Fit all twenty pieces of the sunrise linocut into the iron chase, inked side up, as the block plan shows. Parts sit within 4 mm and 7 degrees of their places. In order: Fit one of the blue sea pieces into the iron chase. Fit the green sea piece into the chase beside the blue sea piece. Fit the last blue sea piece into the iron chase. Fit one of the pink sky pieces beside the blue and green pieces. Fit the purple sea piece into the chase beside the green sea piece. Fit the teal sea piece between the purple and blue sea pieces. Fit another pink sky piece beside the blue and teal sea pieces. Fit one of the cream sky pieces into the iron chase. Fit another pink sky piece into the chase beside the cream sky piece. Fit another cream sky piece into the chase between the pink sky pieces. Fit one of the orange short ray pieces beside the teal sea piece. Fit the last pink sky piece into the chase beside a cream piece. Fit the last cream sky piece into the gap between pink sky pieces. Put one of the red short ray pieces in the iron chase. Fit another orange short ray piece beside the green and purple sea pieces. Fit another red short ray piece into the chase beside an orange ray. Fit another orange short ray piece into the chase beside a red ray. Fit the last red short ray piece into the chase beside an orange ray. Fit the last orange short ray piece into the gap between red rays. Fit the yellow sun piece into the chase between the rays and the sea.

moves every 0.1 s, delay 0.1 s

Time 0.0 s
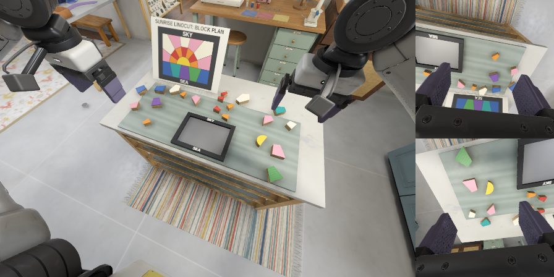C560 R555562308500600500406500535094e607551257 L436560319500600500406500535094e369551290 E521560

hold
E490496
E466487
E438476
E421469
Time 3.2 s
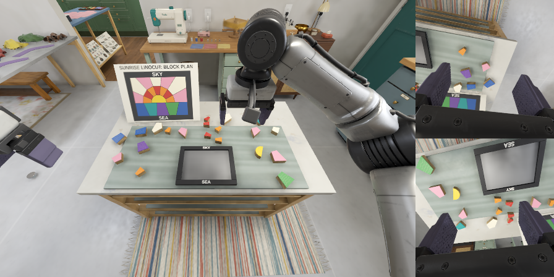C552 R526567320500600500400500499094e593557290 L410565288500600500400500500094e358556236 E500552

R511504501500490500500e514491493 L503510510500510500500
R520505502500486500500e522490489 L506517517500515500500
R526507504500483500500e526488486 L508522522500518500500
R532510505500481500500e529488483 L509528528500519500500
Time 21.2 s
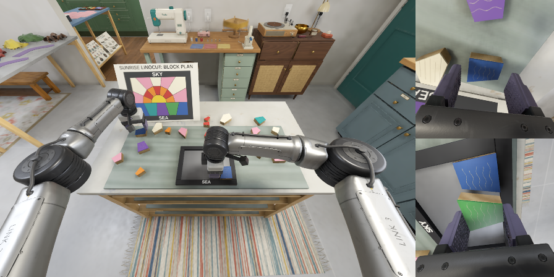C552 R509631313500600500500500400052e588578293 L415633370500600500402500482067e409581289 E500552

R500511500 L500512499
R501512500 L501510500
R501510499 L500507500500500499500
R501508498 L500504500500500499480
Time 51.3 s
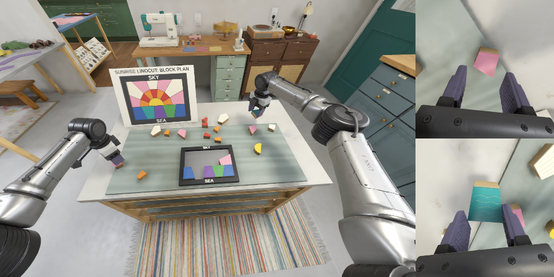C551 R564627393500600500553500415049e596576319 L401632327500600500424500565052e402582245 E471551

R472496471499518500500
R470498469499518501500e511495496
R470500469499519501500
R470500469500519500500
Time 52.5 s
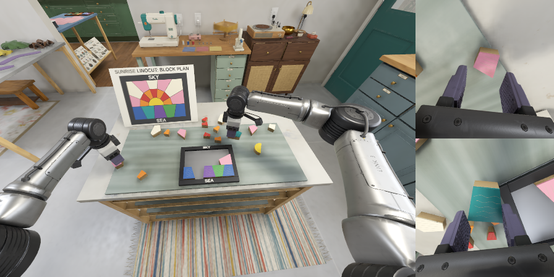C551 R527624355500600500474500404049e600574317 L401632327500600500424500565052e402581245 E471551

R470500470500519500500
R470500470500518500500
R470500469499518500500
R470500470499519500500
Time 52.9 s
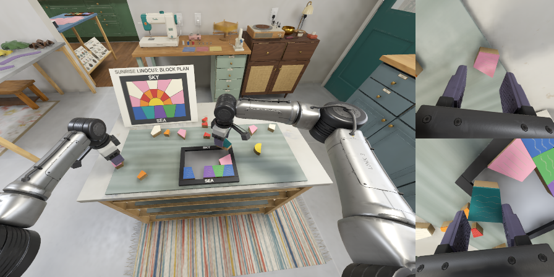C551 R514625342500600500448500414049e593574320 L401632327500600500424500565052e402581245 E471551

R471501470500519500500e478497506
R471502469500518500500
R471503470500518501500
R473505473500519501500
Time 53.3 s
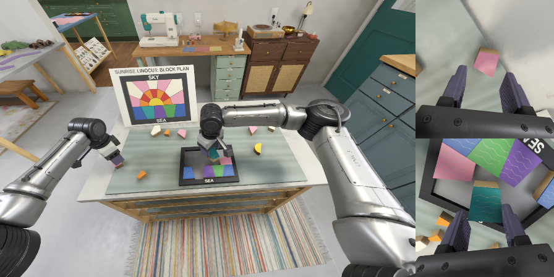C551 R502625329500600500427500431049e584574322 L401632327500600500424500565052e402581245 E471551

R476505476500519500500
R481505481499518500500
R486504486499518500500
R491505490500515500500
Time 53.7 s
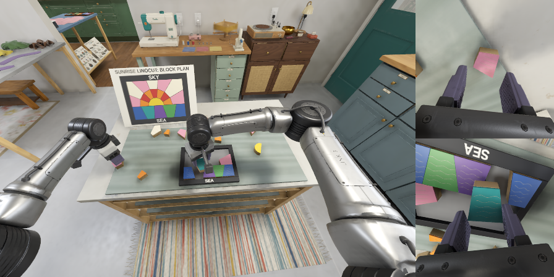C551 R492627320500600500411500454049e574576323 L401632327500600500424500565052e402581245 E471551

R495505494500511500500
R498503497500506500500
hold
hold
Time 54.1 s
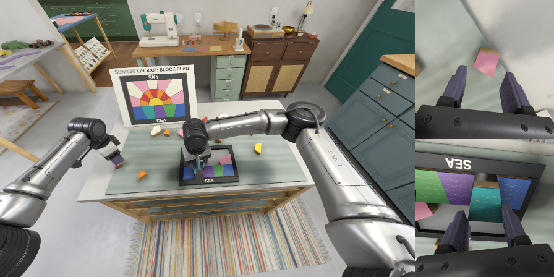C551 R490629318500600500406500467049e571577324 L401632327500600500424500565052e402581245 E471551

hold
R500503500 L500504499
R500506500 L500508499
R500509500 L500511499
R500510500 L500512500
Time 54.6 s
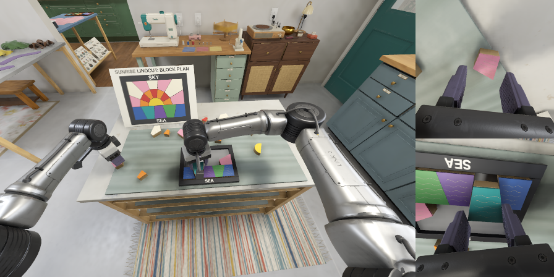C551 R490630318500600500406500467049e571578324 L401634326500600500424500565052e402582245 E471551

R500511500 L500512500
R500511500e500502500 L501510500
R500509499 L500507500
R500505498 L500504500500500500480
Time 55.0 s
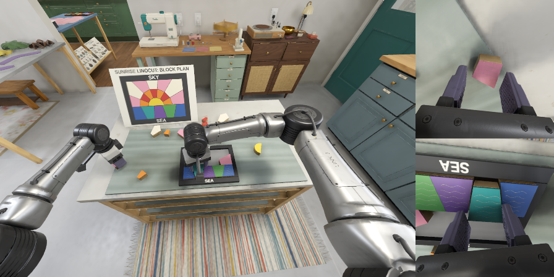C551 R490635318500600500406500467049e571580324 L401639326500600500424500565052e402585245 E471551

R500503497
hold
R500500499
hold
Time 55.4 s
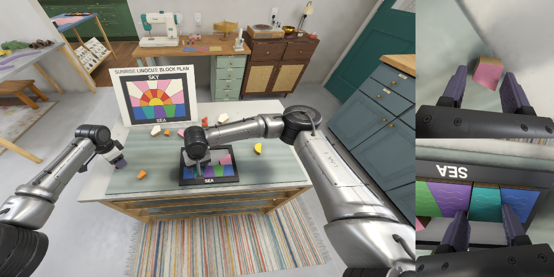C551 R490636317500600500406500467049e571580324 L402640326500600500424500565052e402586245 E471551

hold
hold
hold
hold
hold
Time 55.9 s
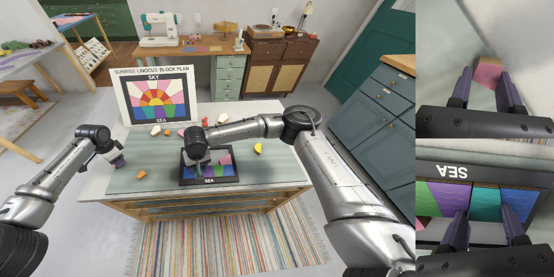C551 R490636317500600500406500467049e571580324 L401639326500600500424500565037e402585245 E471551

R500500499500500500514
R500500499500500500506 L500500500500500500494
hold
hold
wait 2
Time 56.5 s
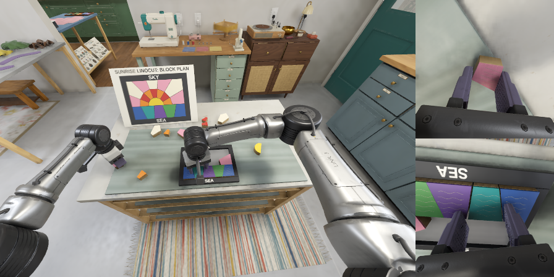C551 R490636317500600500406500467055e571580324 L401639326500600500424500565036e402585245 E471551

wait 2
L500498500
L500494500
L500490500
L500487500
L500487500
